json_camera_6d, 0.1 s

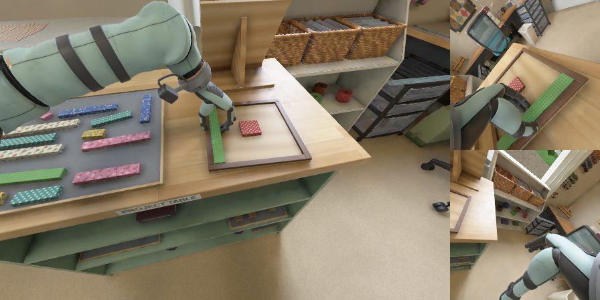R 334 7 133, -10 64 76, 56 -59 58, 81, tips 13 -10 103, 18 89 104, 3 90 105. L -25 -55 414, -18 63 75, -97 -1 -23, 30, tips 12 -18 105, 17 -61 105, 3 -61 106. Base. Camera 1091, 0 -64 -77
{"right": {"position": [0.334, 0.007, 0.133], "rotation": [-0.820, -0.487, 0.301, 0.563, -0.590, 0.578], "gripper": 0.081, "thumb": [0.013, -0.010, 0.103], "index": [0.018, 0.089, 0.104], "middle": [0.003, 0.090, 0.105]}, "left": {"position": [-0.025, -0.055, 0.414], "rotation": [0.135, 0.773, -0.620, -0.974, -0.011, -0.226], "gripper": 0.030, "thumb": [0.012, -0.018, 0.105], "index": [0.017, -0.061, 0.105], "middle": [0.003, -0.061, 0.106]}, "base": [0.000, 0.000, 0.000]}

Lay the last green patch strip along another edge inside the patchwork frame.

{"right": {"position": [0.333, 0.007, 0.133], "rotation": [-0.820, -0.486, 0.302, 0.563, -0.591, 0.577], "gripper": 0.081, "thumb": [0.013, -0.010, 0.103], "index": [0.018, 0.089, 0.104], "middle": [0.003, 0.090, 0.105]}, "left": {"position": [-0.029, -0.065, 0.398], "rotation": [0.162, 0.774, -0.612, -0.971, 0.013, -0.240], "gripper": 0.030, "thumb": [0.012, -0.018, 0.105], "index": [0.017, -0.061, 0.105], "middle": [0.003, -0.060, 0.106]}, "base": [0.000, 0.000, 0.000]}
